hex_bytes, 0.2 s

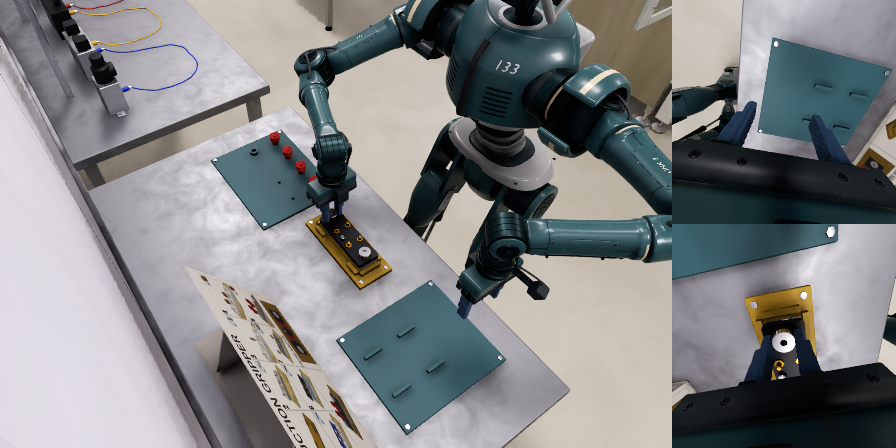R -9 968 806, 0 100 0, 80 0 60, 27. L 273 868 502, 0 100 0, -82 0 -57, 69. Base. Camera 1035, 0 78 62, 100 0 0

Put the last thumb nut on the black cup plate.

7FE7FC8017FF807D4DDC2800800800800800800600800800800
